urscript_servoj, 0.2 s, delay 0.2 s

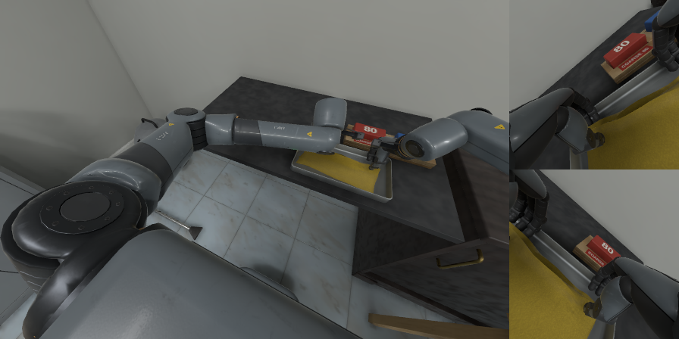R joints 70 66 -70 93 -115 56 -134, 632 -167 30, 0 0 -100, 100 7 0, 22, tips 17 27 124, 25 66 124, 6 66 124, -14 66 121. L joints 65 38 -68 99 38 -81 79, 633 18 30, -1 1 -100, -100 -7 0, 22, tips 17 -27 124, 25 -66 124, 6 -66 125, -14 -66 121. Torso joints 530. Base. Camera 117 33 478, 55 27 -79, 44 -90 0
servoj([1.2251, 1.1570, -1.2208, 1.6167, -2.0151, 0.9765, -2.3387]) # right
rq_move(195) # right
set_thumb([0.017, 0.027, 0.124]) # right
set_index([0.025, 0.066, 0.124]) # right
set_middle([0.006, 0.066, 0.124]) # right
set_ring([-0.014, 0.066, 0.121]) # right
servoj([1.1346, 0.6633, -1.1880, 1.7352, 0.6567, -1.4181, 1.3749]) # left
rq_move(195) # left
set_thumb([0.017, -0.027, 0.124]) # left
set_index([0.025, -0.066, 0.124]) # left
set_middle([0.006, -0.066, 0.125]) # left
set_ring([-0.014, -0.066, 0.121]) # left
set_torso([0.530])
set_base([0.000, 0.000, 0.0000])

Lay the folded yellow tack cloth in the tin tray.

servoj([1.2778, 1.2055, -1.1822, 1.6460, -1.9407, 1.0442, -2.3783]) # right
set_thumb([0.016, 0.027, 0.124]) # right
set_middle([0.006, 0.067, 0.125]) # right
set_ring([-0.015, 0.066, 0.121]) # right
servoj([1.1948, 0.6990, -1.1343, 1.7872, 0.7374, -1.4896, 1.3537]) # left
rq_move(197) # left
set_thumb([0.017, -0.028, 0.124]) # left
set_ring([-0.015, -0.067, 0.121]) # left
set_base([0.000, 0.000, 0.0005])
